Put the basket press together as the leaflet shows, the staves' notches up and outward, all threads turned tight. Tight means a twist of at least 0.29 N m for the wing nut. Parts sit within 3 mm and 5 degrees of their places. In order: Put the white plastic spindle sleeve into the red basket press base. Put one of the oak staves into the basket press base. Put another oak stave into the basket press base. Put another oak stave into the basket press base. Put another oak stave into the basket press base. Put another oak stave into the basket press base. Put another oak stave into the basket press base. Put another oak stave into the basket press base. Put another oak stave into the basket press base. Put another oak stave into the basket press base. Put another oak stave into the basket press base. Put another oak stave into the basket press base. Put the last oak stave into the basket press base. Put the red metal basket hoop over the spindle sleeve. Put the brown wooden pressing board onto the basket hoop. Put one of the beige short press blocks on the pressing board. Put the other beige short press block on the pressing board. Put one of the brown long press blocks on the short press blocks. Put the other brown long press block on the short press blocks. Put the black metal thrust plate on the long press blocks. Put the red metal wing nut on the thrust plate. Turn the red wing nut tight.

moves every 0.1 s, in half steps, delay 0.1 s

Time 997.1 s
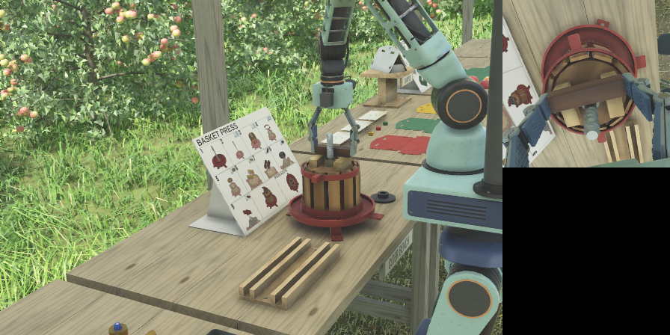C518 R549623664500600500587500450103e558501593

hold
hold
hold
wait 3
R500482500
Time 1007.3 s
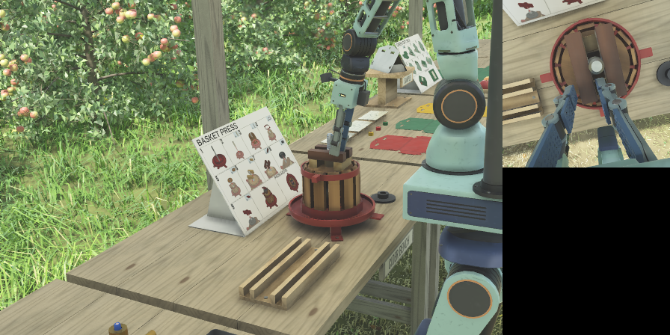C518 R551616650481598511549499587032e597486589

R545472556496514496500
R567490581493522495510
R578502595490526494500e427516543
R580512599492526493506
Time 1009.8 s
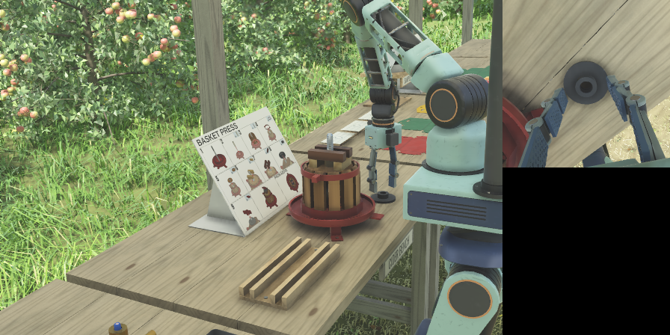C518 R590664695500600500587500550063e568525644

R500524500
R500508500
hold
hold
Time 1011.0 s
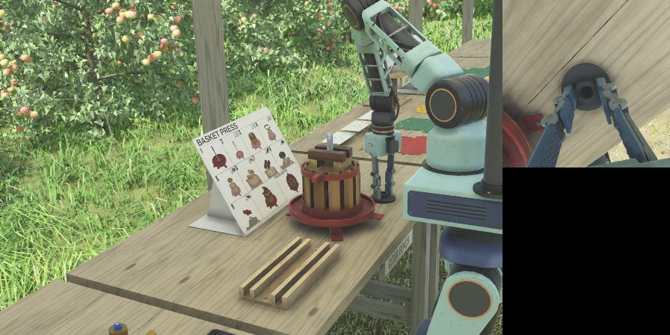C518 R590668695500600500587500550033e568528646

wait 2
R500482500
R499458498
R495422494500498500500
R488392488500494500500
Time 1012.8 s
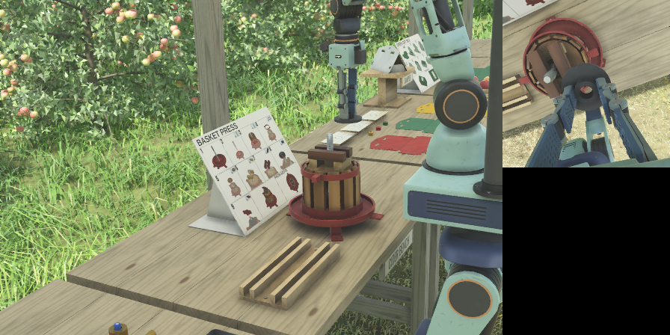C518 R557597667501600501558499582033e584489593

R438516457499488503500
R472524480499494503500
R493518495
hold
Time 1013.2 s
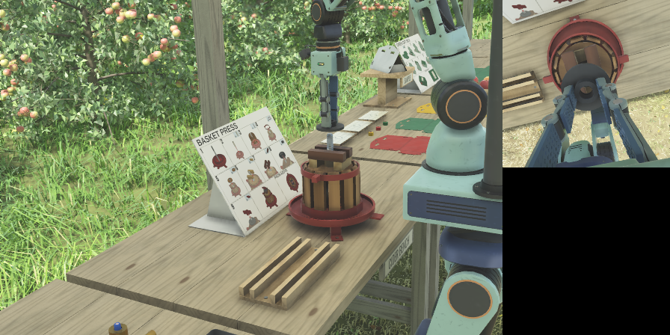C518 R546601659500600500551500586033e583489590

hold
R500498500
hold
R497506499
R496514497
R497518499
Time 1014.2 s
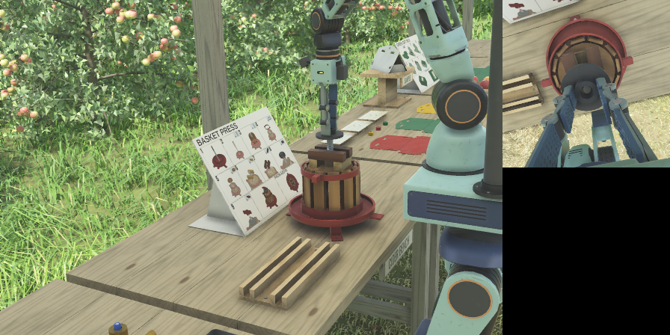C518 R546606659500600501551500586033e580490591

R499534498
R498524501
R500516500
R499508498
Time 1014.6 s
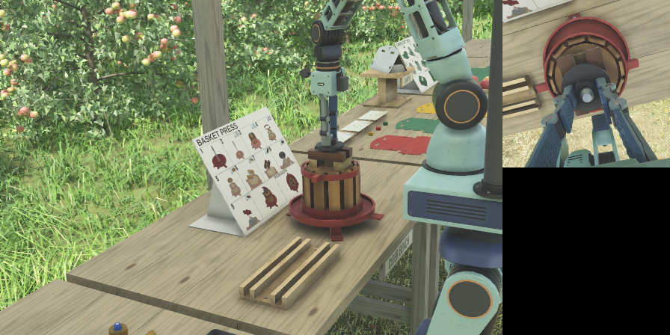C518 R546614659500600500551500586033e575492593

R499502498
hold
hold
R500500500499500498519
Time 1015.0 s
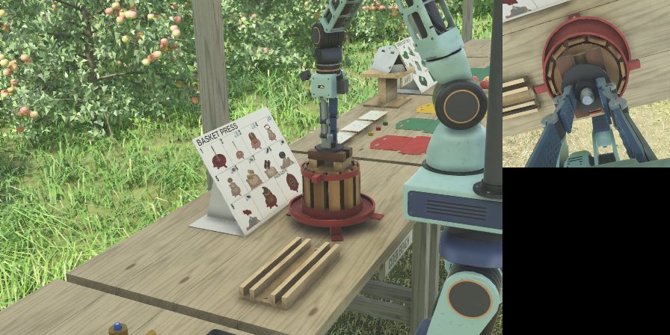C518 R546615659500600500551500586033e575492593

hold
hold
hold
hold
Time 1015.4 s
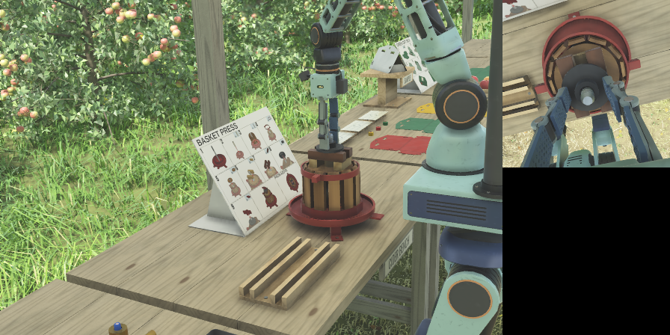C518 R546615659501600500551500586052e574493594

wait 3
R500484500
R500464500
R500436500
R499420498
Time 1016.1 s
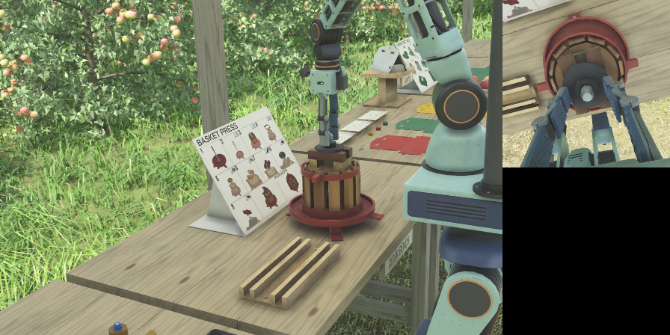C518 R546611659501600500551500586052e577492593

R500430500
R500456500500500500500
R500480500
R500494500
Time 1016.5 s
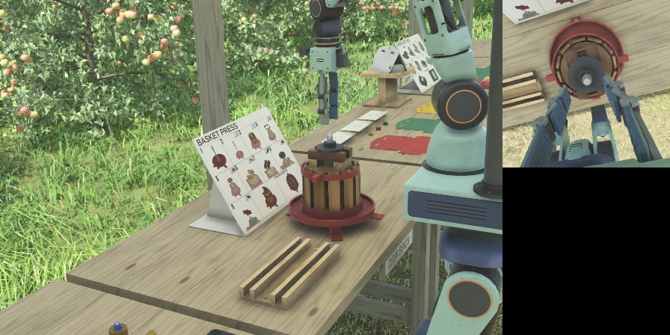C518 R546597659500600500551500586052e586488590

hold
hold
hold
B500497500
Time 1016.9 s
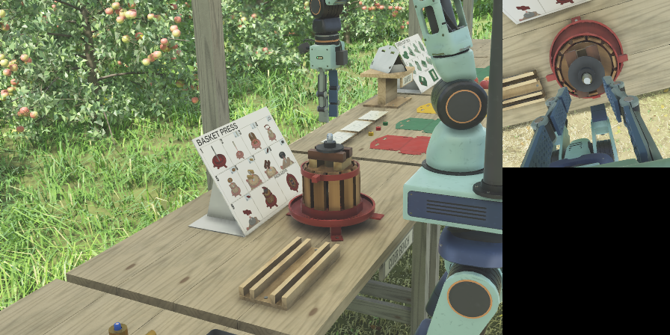C518 R546596659500600500551499586052e586488590

B501493500
B501489500
B501486500
B501483500
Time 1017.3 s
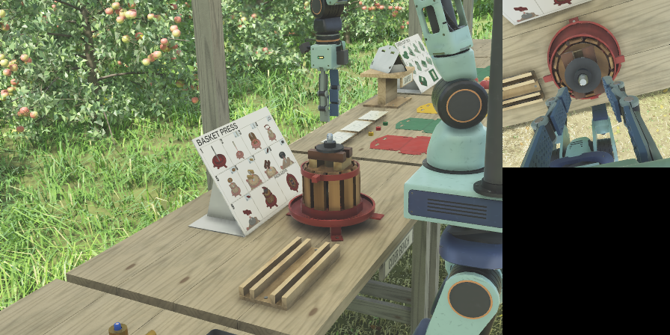C518 R547596661500600500551499586052e587488592

B502480500
B502478500
B502475500
B502472500
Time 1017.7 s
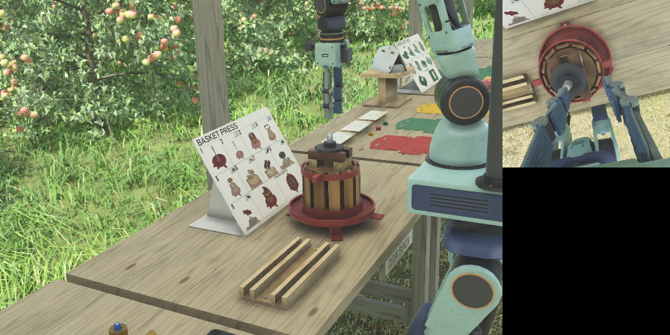C518 R550596669500600500551499586052e591488600

B502469500
B503467500
B503466500
B503465500
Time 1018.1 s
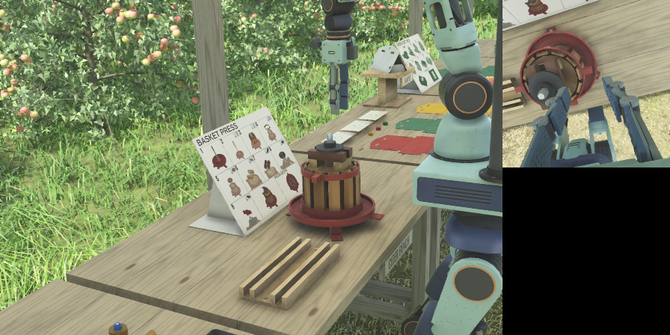C518 R556596681500600500551499586052e596488612

B503463499
B503462499
B503462500
B503462500
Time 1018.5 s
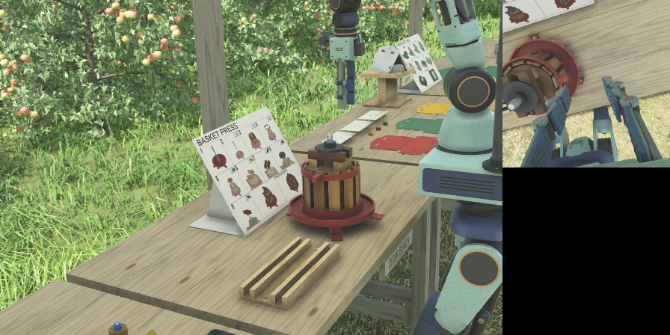C518 R563596696500600500551499586052e603488627

B503462500
B503462500
B503463500
B503464500
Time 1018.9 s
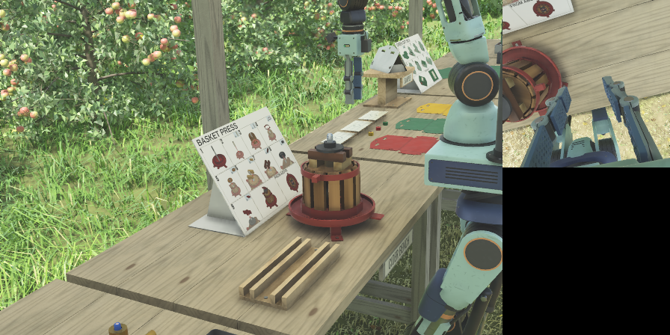C518 R571596711500600500551500586052e611488642

B503466500
B503467500
B503469500
B502471500
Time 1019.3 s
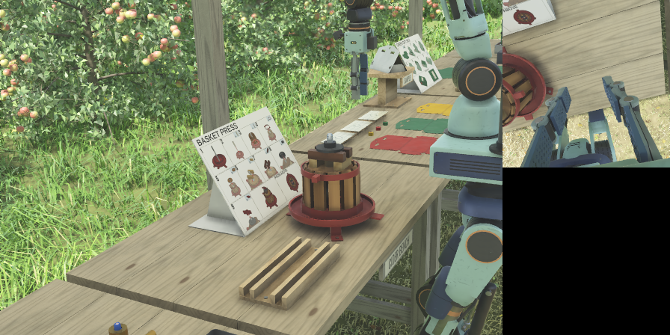C518 R577596725500600500551500586052e617488656

B502473500
B502476500
B502479500
B501482500
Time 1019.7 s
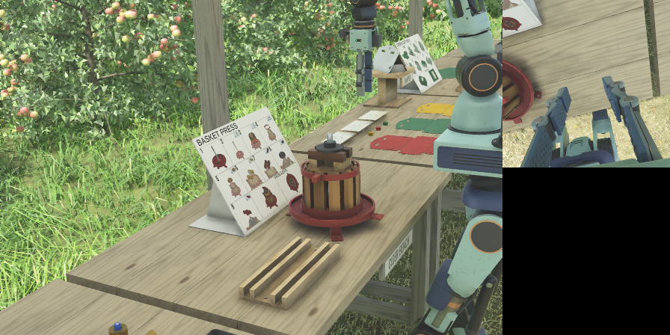C518 R583596736500600500551500586052e623488667

B501485500
B501488500
B501492500
B500495500
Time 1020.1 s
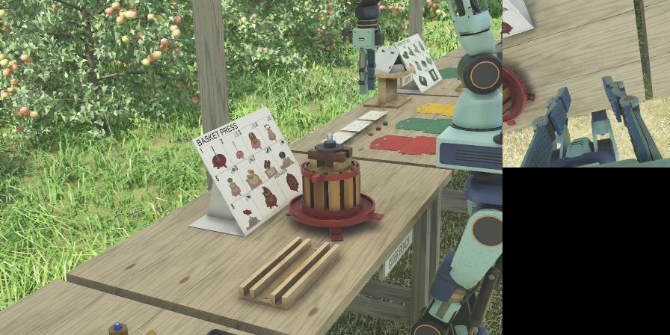C518 R586596742500600500551500586052e626488673

hold
hold
hold
hold
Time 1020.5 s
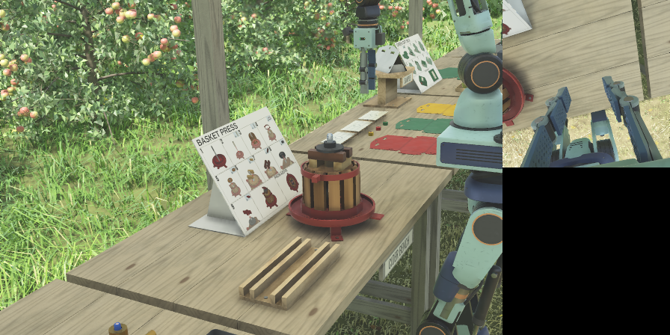C518 R586596743500600500551500586052e626488674

hold
R488510504500492500500
R472522512502480499500
R448540521502464499500
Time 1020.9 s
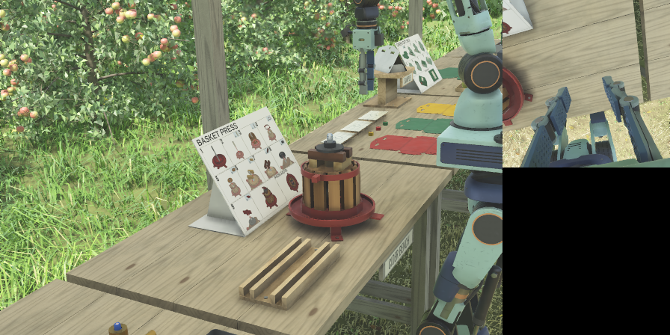C518 R585598744500600500547499588052e625489675

R428554529502450499503
R415566536504438498500
R409570537504434498500
R407572537504432498500
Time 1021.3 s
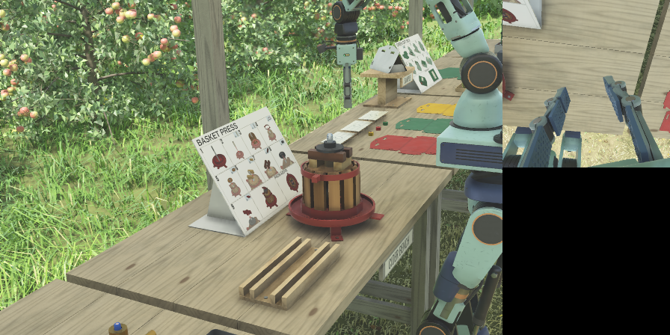C518 R569610750502600502508498600055e609496681

R405572538504432500500
R405572538504432500500
R407570537505434497503
R407570537505434497500e441578543
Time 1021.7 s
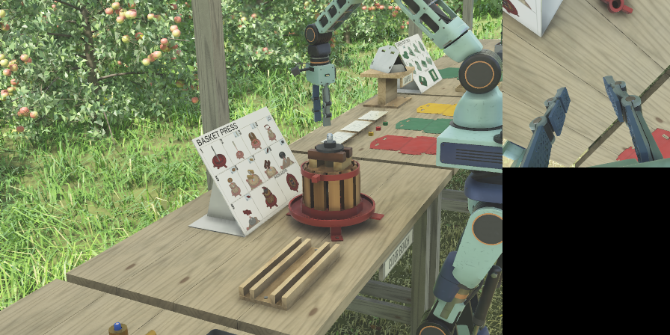C518 R548626759503600505457497590055e593510693

R406570536504432498500e445586543
R406572536503432496500
R405572538504432496500
R413570537504438496500
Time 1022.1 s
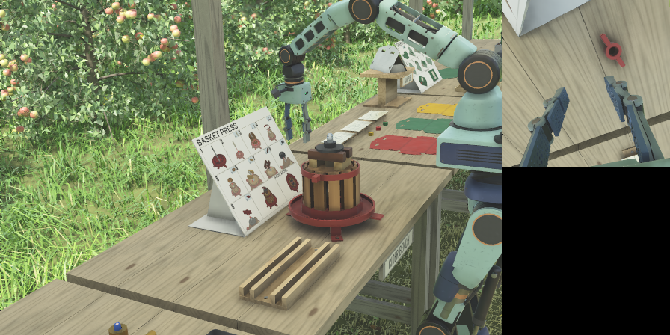C518 R528642767504600507418499558058e580530703

R424566531504446498500
R450556521503464501500
R479538511503484501500
R493518504
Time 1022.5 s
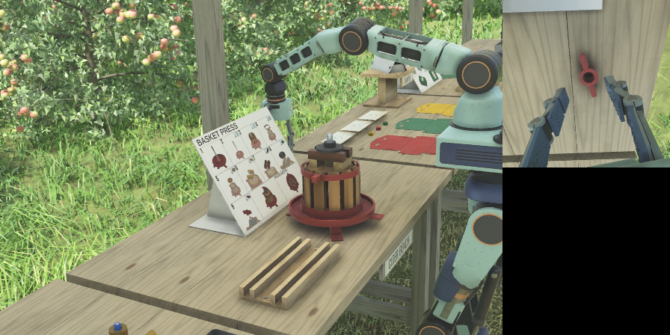C518 R514656772504600509404501527058e574553712

hold
R498498501501500502503
hold
hold
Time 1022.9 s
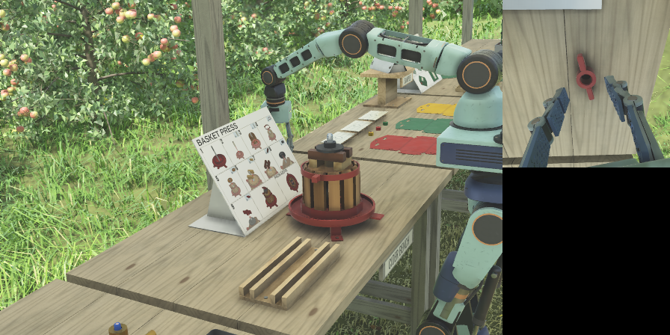C518 R514657773503599510404500526061e574555712

hold
hold
R500510500
R499524498
R499540498500502500500
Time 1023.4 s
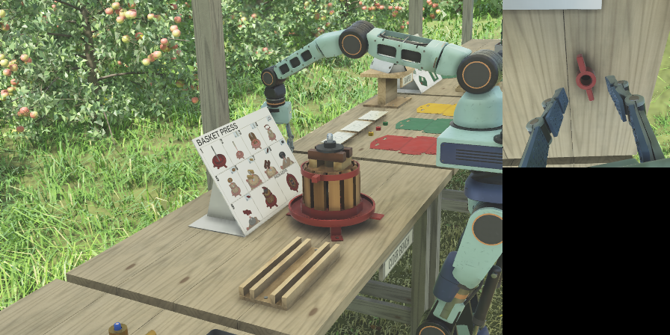C518 R514659773503599510404500527061e574556712

R499546498
R500542500
R500528500
R500512500
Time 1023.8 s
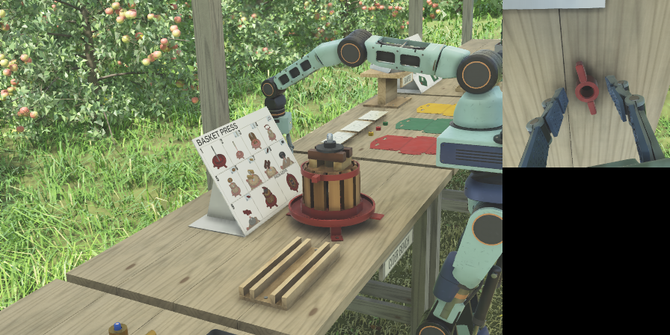C518 R514668772503599510404500527061e573562713

hold
hold
R500500500500500500460
R500500500500500500460
R500500500500500500460
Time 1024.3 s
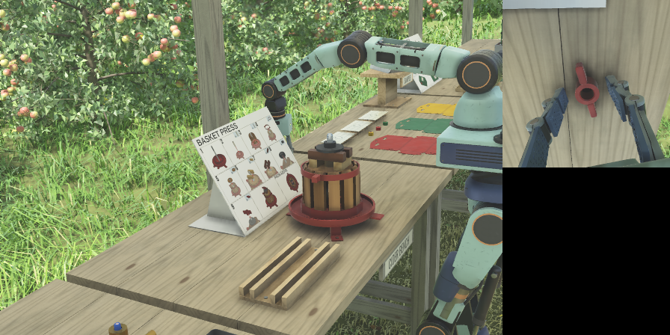C518 R514669772503599510404500527060e573563713

R501500502500500500460
R501500502500500500463
hold
R500500500
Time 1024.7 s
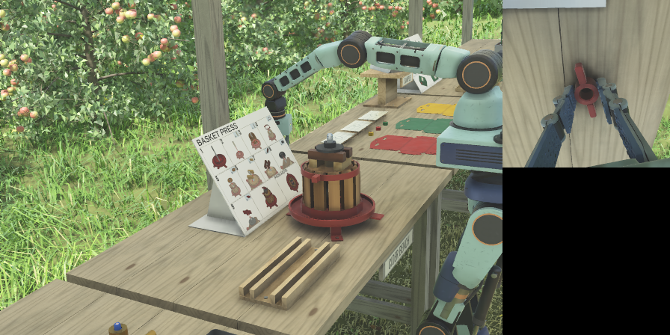C518 R514669772503599510404500527034e573563713

hold
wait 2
R500484500
R502460499
R513426496
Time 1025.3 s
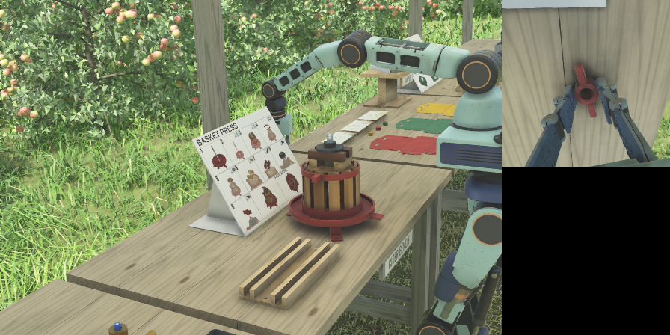C518 R514668772503599510404500527033e573562713

R532404488
R558402482e527380469
R582414472499502498500
R594430455
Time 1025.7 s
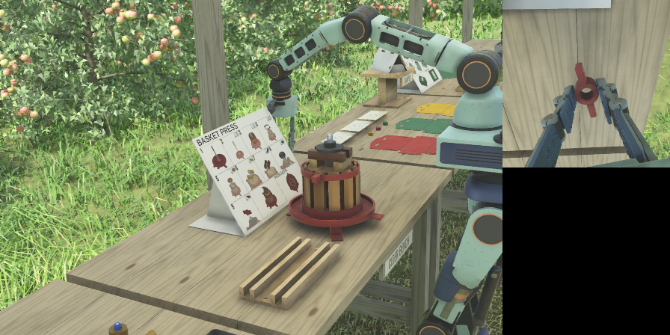C518 R521649770502599511404499527033e577541708

R590444439
R567448415499502498500
R540450397
R522452386498502496500
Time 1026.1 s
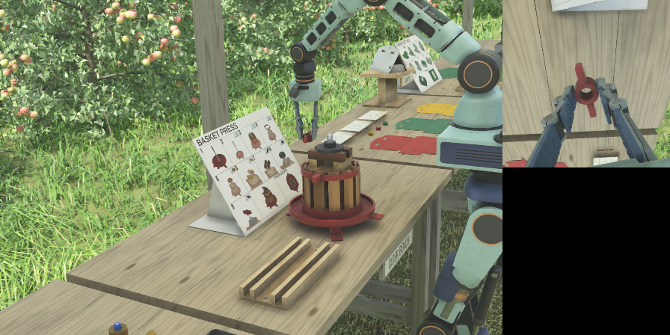C518 R539636757501599511404498529033e588516697

R510454386e530450425
R506454383
R504454382499502498500
R504452382
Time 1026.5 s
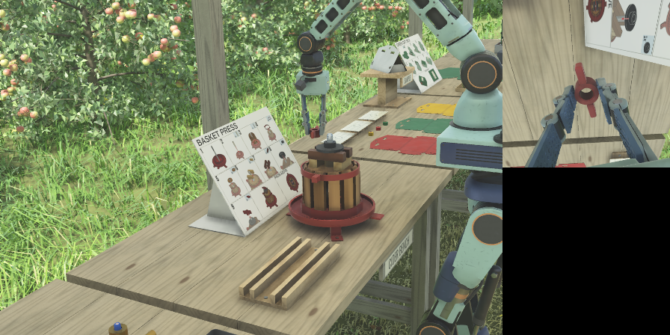C518 R542626732502599510404499529033e597503681

R505452381
R506454383497502499500
R505454381
R505454384
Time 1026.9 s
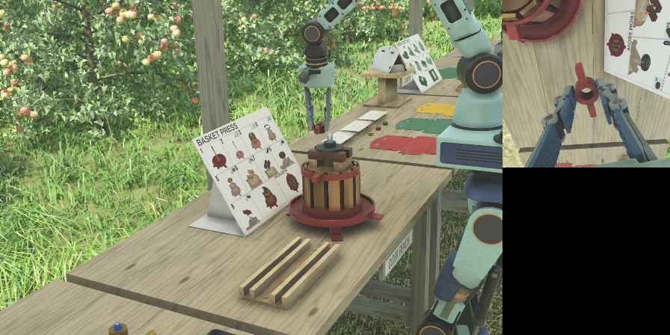C518 R544615706502599510405499531033e608495669

R505454384499502498500
R505454384
R505456384
R505460390
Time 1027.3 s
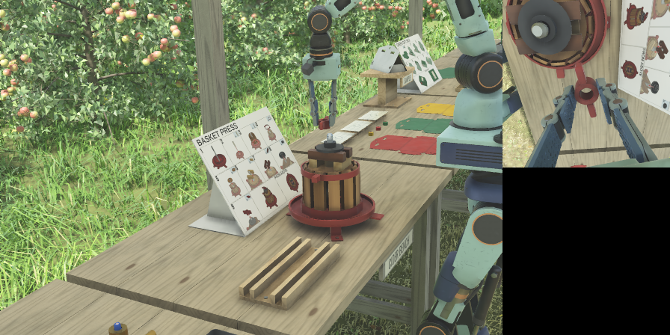C518 R545605680503599511405500532033e618491662

R505470403497502499500
R503492434
R502512468
R499514489
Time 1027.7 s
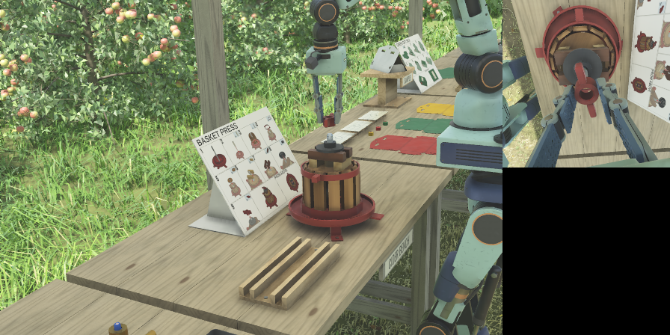C518 R546599660503599510405500532033e622489659

hold
hold
R501500502
hold
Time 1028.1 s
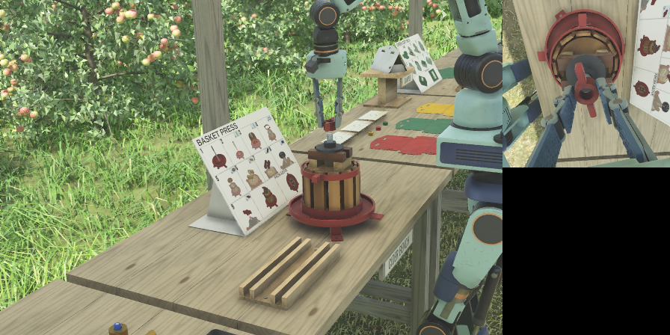C518 R546601658504599509405500532033e621490658

R498508501502500499500
R496516500
R497518499502500499500
R500514500
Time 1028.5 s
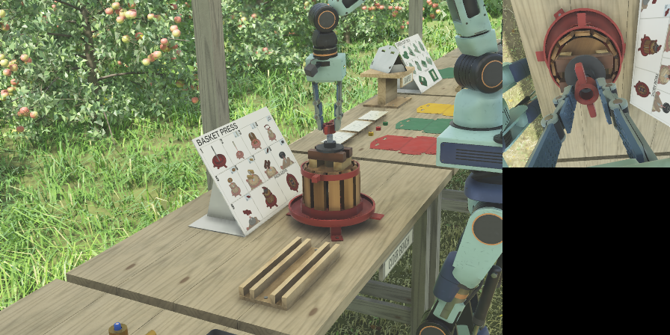C518 R545604658504599510405501532033e619490658

R500510500
R500510500500506500500e495502489
R498508501501534502500
R496506502501566502500
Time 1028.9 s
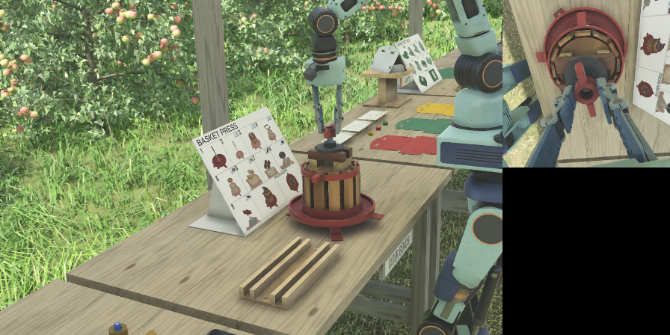C518 R546605658505599510407501537033e617491657

R496508502501592502500
R496508502501608502500
R497508504500616500500
R497508504500614500500
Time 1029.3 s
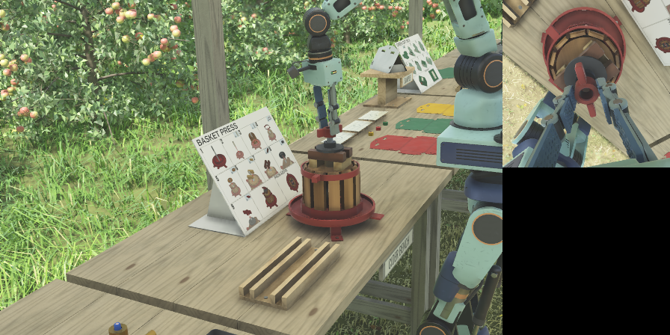C518 R545606659511599505455501589033e614492655

R499508503500610500500
R499508503500600500500e500502491
R498506501500562500500
R498506501500522500500
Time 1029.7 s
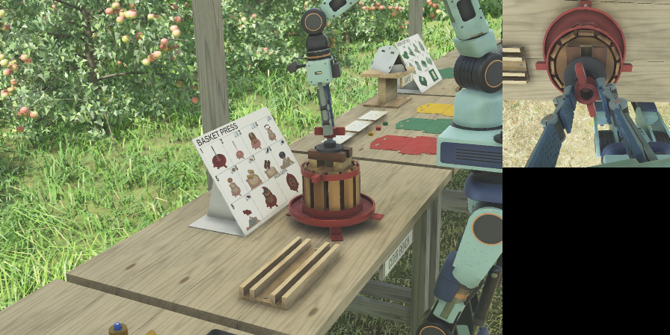C518 R545606659511599496529500596033e614493654

hold
hold
R498508501500500500540
R498508501500500500540
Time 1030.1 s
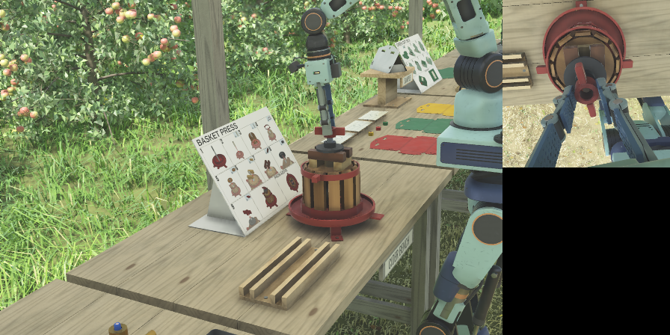C518 R545606659511599496532500595034e614493654

R500504500500500500540
R502498499500500500537
hold
hold
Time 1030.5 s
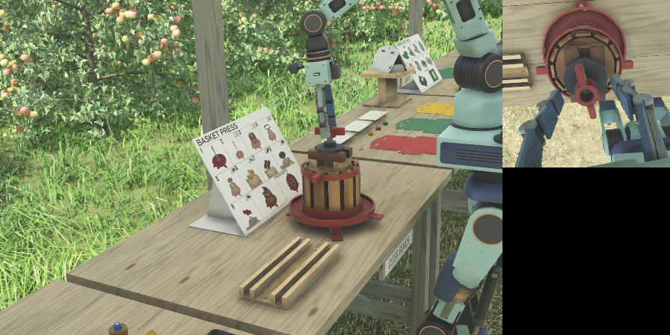C518 R545606659511599496532500595081e613493653

hold
hold
R496502509
R488502526
R481502543499500503500
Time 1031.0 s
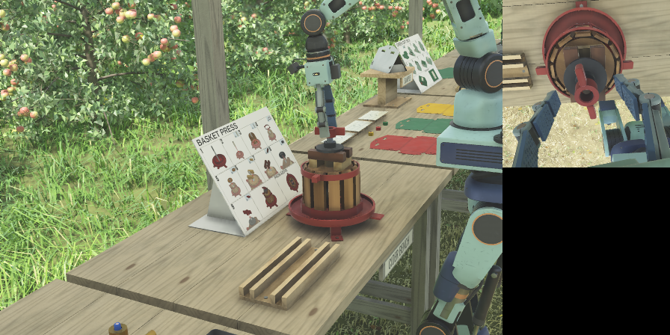C518 R545607660511599496532500595084e613493653

R476500550500500504500
R483500555503500505500
R503502559503500505500
R527500554504500507500
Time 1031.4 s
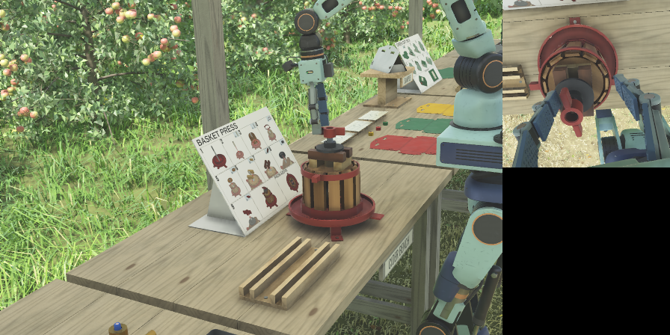C518 R541607671509600496532501595084e610494656

R545500545504500507500
R556500523503500505500
R561502501503500505500
R558502478503500505500
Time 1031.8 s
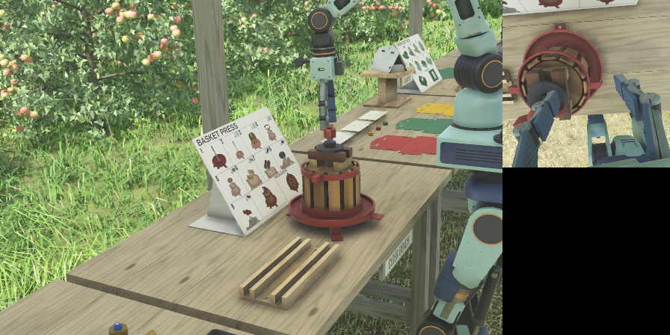C518 R549607679504600498533501595084e618490660

R547500456503498505500
R523500444
R502500436
R479502444
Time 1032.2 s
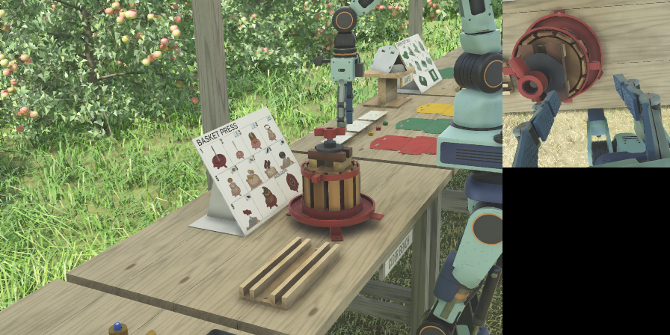C518 R559607671499600500532500595084e631487662

R459502453
R445502474500500500500
R438500497
R441500521
